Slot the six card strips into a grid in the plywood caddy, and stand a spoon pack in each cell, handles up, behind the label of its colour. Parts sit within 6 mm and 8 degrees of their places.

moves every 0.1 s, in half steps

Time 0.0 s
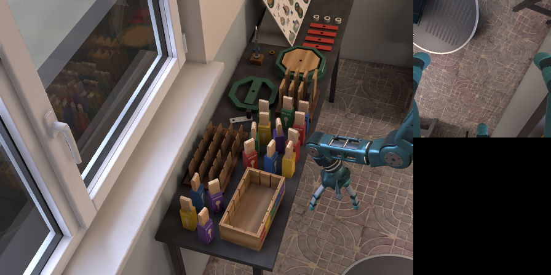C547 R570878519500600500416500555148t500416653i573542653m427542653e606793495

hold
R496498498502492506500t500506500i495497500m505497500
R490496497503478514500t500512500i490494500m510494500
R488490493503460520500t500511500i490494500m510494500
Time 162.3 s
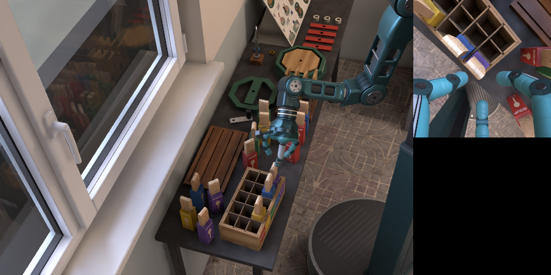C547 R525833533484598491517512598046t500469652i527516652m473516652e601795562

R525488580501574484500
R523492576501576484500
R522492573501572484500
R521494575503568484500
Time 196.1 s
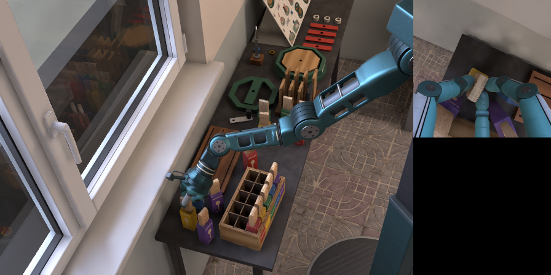C547 R449845502460591511543508590014t500479653i511507651m489506651e543777514

R500478500i490493494m510493495
R500454500t500516493i490492494m509492494
R500420500i491492494m509492494
R502392500i491492494m509492494
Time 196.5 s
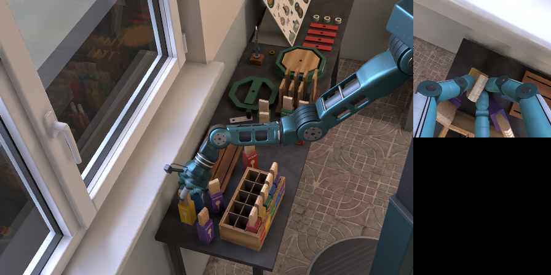C547 R449833502460591510543509590014t500479653i511506651m489506651e545779514

R500374500i491492494m509491494
R500368500i492491494m508491494
R506366500i492491494m508491494
R514370501502498500500i492491494m508491494
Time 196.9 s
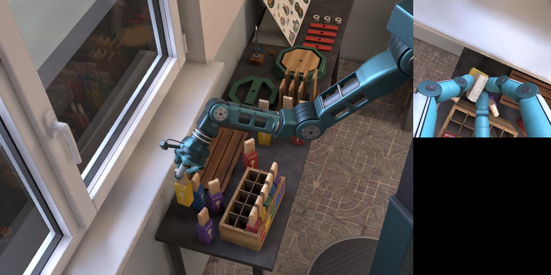C547 R450807502459591510542509590014t500479653i511506651m489506651e544777514

R530396498512488507500i492490495m507490495
R544426497523478511500i493490495m507490495
R548460495537464518500t500517493i493490495m507490495
R542476495547454523500i493490494m507490494
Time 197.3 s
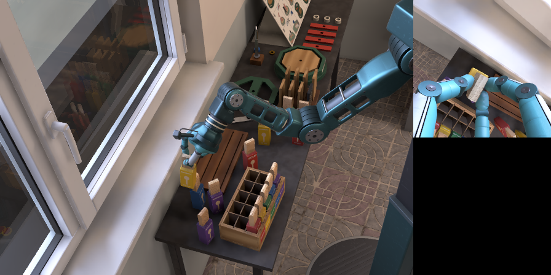C547 R458793502447583518524494597014t500479653i511506651m489506651e546780512

R536492494551450525500i493490494m507490494
R532496498553448525500t500517492i494490494m506490495
R530498498551446523500i494490495m506490495
R530500500551446523500i494490495m506489495
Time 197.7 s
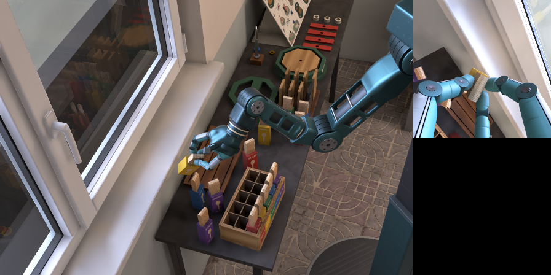C547 R464791502426564521492460591014t500479653i511506651m489506651e555788510

R528502500551448523500i494489495m505489495
R528502500551448523500i495489495m505489495
R526500500549446521500i495489495m505489495
R526502502549444519500i495489495m505489496
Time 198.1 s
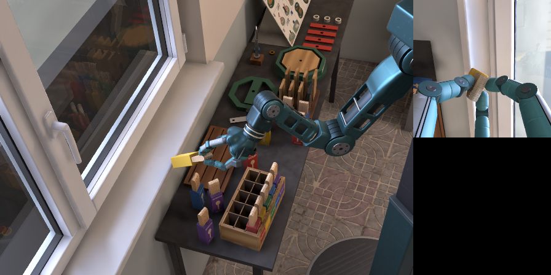C547 R469791501411544509471429564014t500479653i511506651m489506651e565795511

R524502501549444517500i495489495m504489495
R524502501551444517500i496489495m504489495
R522502501551444517500i496489495m504489495
R522502501551444515500t500518492i496489496m504489496
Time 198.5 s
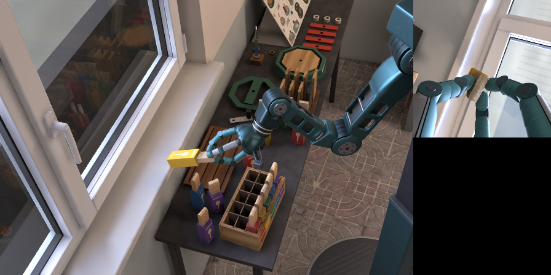C547 R474791501407534485463409520014t500479653i511506651m489506651e571798514

R522502501551444513500i496489496m504489496
R520502501549444513500i496489496m504489496
R520504501549444511500t500518491i496489495m504489495
R520504501552444509500i496489495m505489495
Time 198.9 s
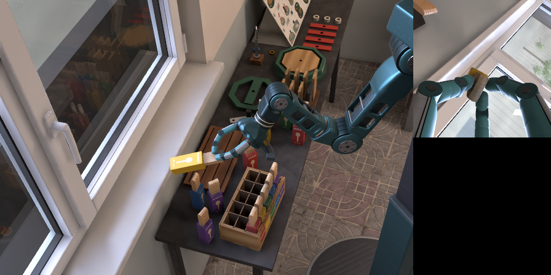C547 R479792501415536461473408472014t500479653i511507651m489507651e573798516

R520502501552444507500i496489495m504489495
R520504501552444505500i496489496m504489496
R518506499554444505500i496489496m504489496
R518510499554444503500i496489496m504489496
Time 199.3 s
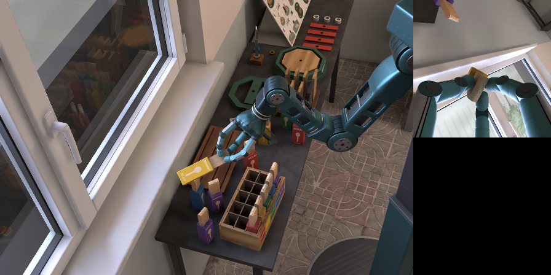C547 R483793500433551447496425434014t500480653i511507651m489507651e569797517

R516510497554444499500i495489496m505489496
R516512497554446497500i496489495m505489495
R514514497554446495500i496489495m505489495
R512516497555446493500i496489495m505489495
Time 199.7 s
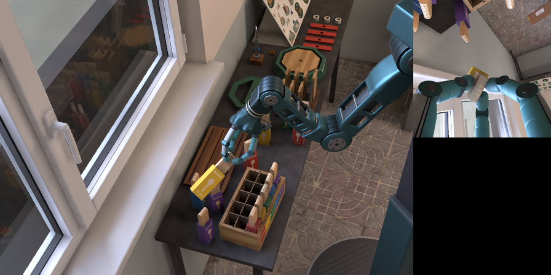C547 R487797500456574449525456414014t500480653i511507651m489507651e564794515

R508518496555448491500i496489496m504489495
R506522496555448489500i496489496m504489495
R504524496557450487500i496489496m505489495
R502526496557450485500i496489496m505489496
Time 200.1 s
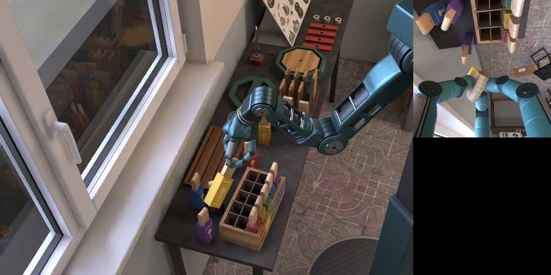C547 R489802500478593471555487417014t500480653i511507651m489507651e559791510

R500528494557452483500i496489496m505489496
R498532494557454479500i496489496m505489495
R498534494557456477500i496489496m505489495
R498536496558458475500i496489496m505489495
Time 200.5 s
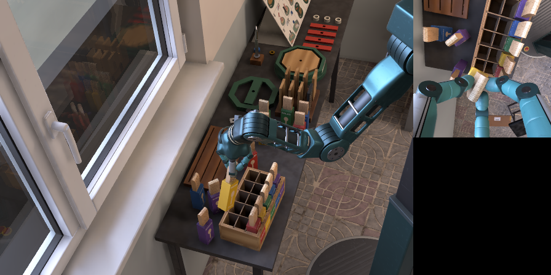C547 R489809500498600508579506439014t500480653i511507651m489507651e557788501

R498540494554460475500i496489496m505489495
R500542494547466477500i496489496m505489495
R500542496535476482500i496489496m505489495
R500538498523486489500i496489496m505489495
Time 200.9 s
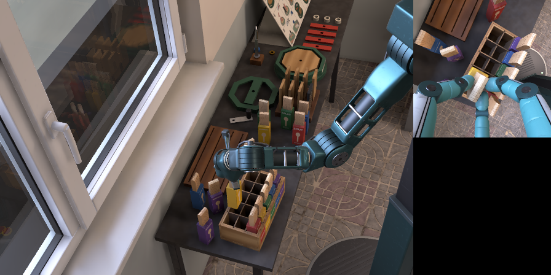C547 R489817500508592538591509460014t500480653i511507651m489506651e558787495

R500524500i496489496m505489495
R502510500502498500500i496489496m505489495
Ri496489496m505489495
Ri496489496m505489495
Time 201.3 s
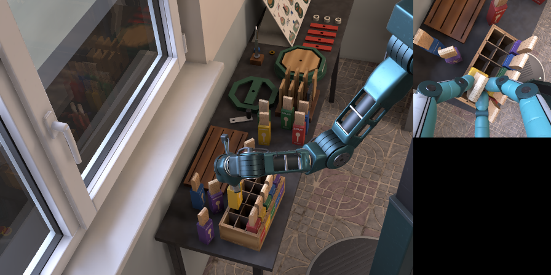C547 R489820500508591541592509462014t500480653i511507651m489506651e559787494

R500500500i496489496m505489495
R500504500496502500500i496489496m505489495
R500508500494502500500i496489496m505489495
R500510500494502500500i496489496m505489495
R500512500496502500500i496489496m505489495
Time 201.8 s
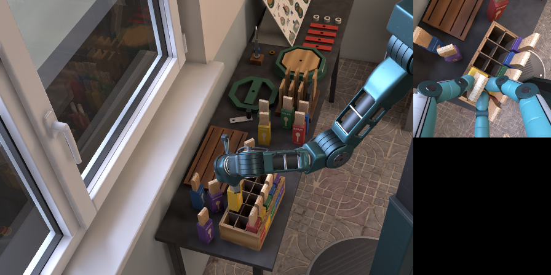C547 R489821500509592538591507460014t500480653i511507651m489506651e559788495

R500508500i496489496m505489495
R502504500i496489496m505489495
Ri496489496m505489495
R500500500i496489496m505489495
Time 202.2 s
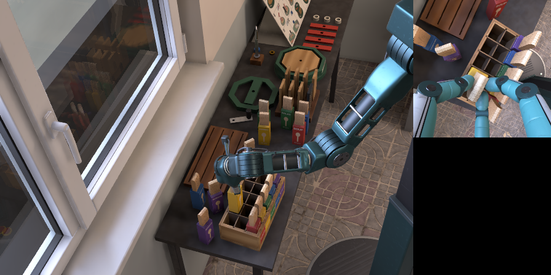C547 R489823500509592537591507460014t500480653i511507651m489506651e559788495

Ri496489496m505489495
Ri496489496m505489495
Ri496489496m505489495
R500500500i496489495m505489495
R502502500i496489495m505489495
R502506500i496489496m505489495
R502510500i496489496m505489495
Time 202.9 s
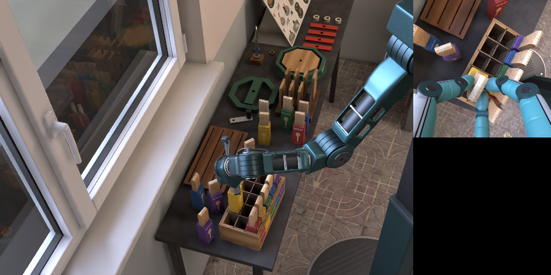C547 R489823500509592537591507460014t500480653i511507651m489506651e559788495

R500510500i496489496m505489495
R500510500i496489496m505489495
Ri496489496m505489495
Ri496489496m505489495
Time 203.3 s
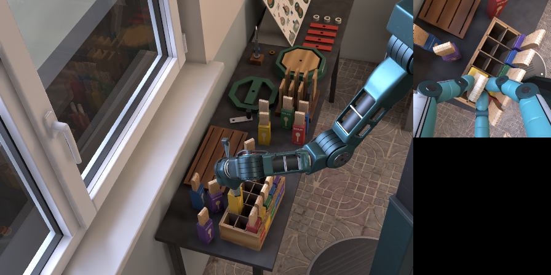C547 R489825500509592537591507460014t500480653i511507651m489506651e559788495

Ri496489496m505489495
Ri496489496m505489495
R500502500i496489496m505489495
R500512500i496489496m505489495
R500524500i496489496m505489495
R500540500i496489496m505489495
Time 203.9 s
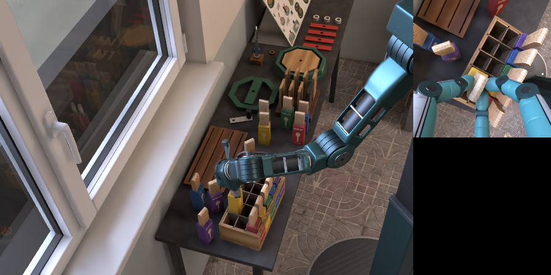C547 R489828500509592537591507460014t500480653i511507651m489506651e560789496

R500552500i496489496m505489495
R502558500i496489496m505489495
R502556500i496489496m505489495
R500542500500498500500i496489496m505489495
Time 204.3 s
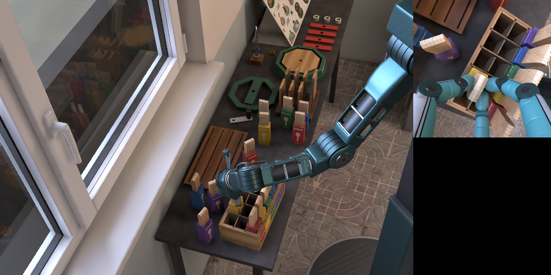C547 R489839500510592537591507459014t500480653i511507651m489506651e561790496

R500524500i496489495m505489495
R500510500i496489495m505489495
Ri496489496m505489495
Ri496489496m505489495
Ri496489496m505489495
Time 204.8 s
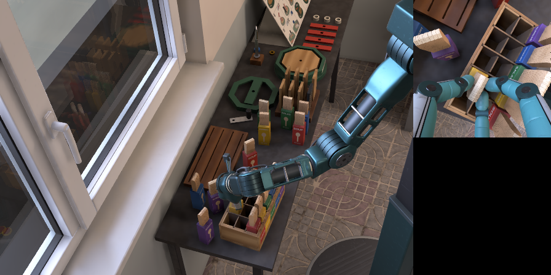C547 R489842500509592537591507460014t500480653i511507651m489506651e561790496

Rt500514494i496494497m505494497
Rt500505498i499497499m501497499
R500498500t500499500i501500500m499500500
Rt500499500i501501500m499501500
Rt500499500i502501500m498501500
Rt500499499i503501500m498501500
Rt500496499i507504500m493504500
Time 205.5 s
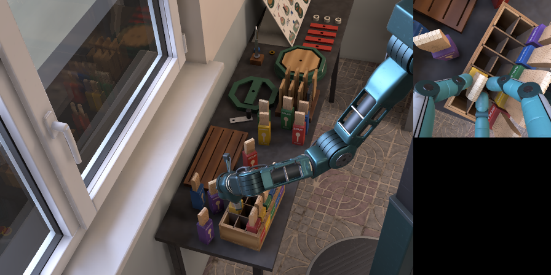C547 R489842500509592537592507460021t500476653i514508651m486508651e561790496

Rt500489499i513508501m487508501
Rt500492500
Rt500498500
R500496500
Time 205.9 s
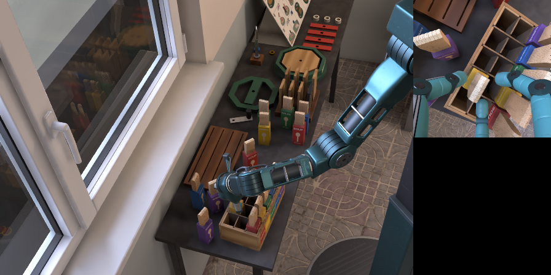C547 R489842500509592537591507460044t500468652i526515652m474515652e561790496

R500482500
R502466502498502500500
R517460521496508502500
R535462546494516504500
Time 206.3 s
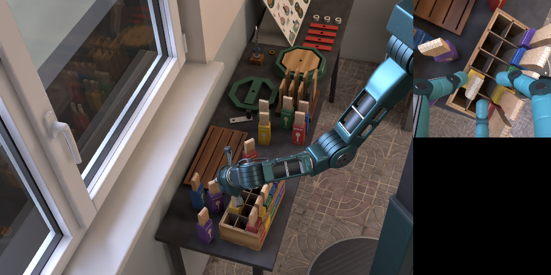C547 R491836502509593535590507457044t500469652i526515652m474515652e562790497

R556478575488526507500
R566490596483534513500
R563500612481542515500
R551500619481546517500
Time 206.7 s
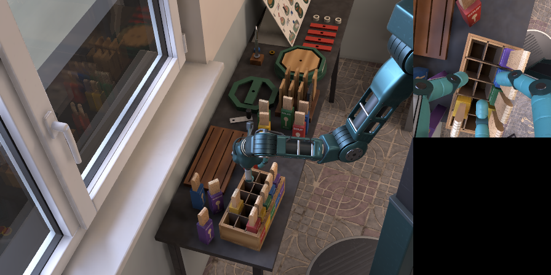C547 R503833522507598521575508434044t500469652i526515652m474515652e573798508

R529500624483546519500
R511500623485542519500
R495502618489536517500
R490506606493528514500
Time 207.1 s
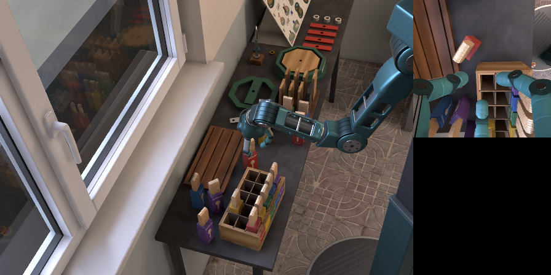C547 R505834544500600510554508417044t500469652i526515652m474515652e577800518

R489512579497518510500
R491516554500508506500
R496512526500502502500
hold
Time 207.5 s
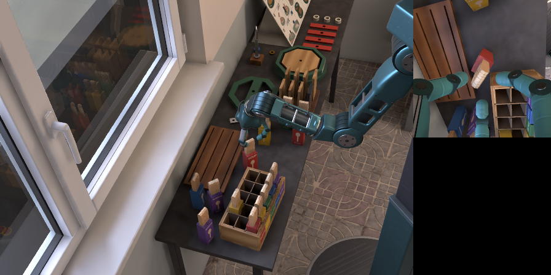C547 R503836557496600507547508412044t500469652i526515652m474515652e576799522

hold
hold
hold
R500512500502500500500t500503500i498499500m502499500
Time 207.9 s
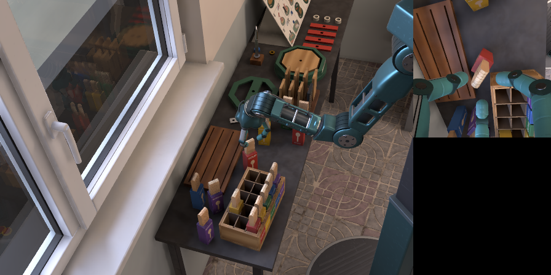C547 R503836557496600508547509412044t500469652i526515652m474515652e576799522

R500522502t500505500i497498500m504497500
R500532500t500505500
R500534500t500505500i497498500m504497500
R500526500t500505500i497498500m504497500
